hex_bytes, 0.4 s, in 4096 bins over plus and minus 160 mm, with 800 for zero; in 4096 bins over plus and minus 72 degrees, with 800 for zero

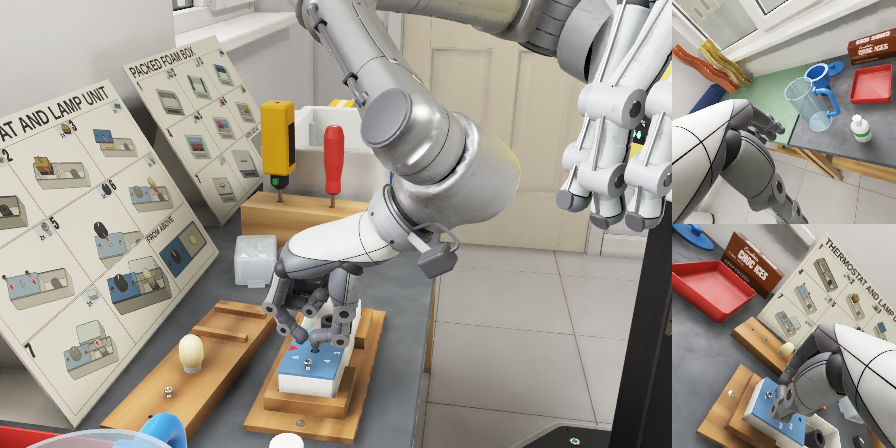R -27 363 588, -13 98 12, -97 -16 20, 0, tips 18 43 122, 19 59 124, 7 47 80, -11 43 71. L 169 104 333, 0 100 0, 82 0 57, 104, tips 9 10 133, 25 -112 135, 6 -113 135, -11 -113 131. Base. Camera 443, 0 38 93, 100 0 0

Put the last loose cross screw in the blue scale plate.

8B1A8583581A7FC7EFE907E579B7F77E88667F7800800800800800800800800800800800800000800800800800800800800800800800800800800800800
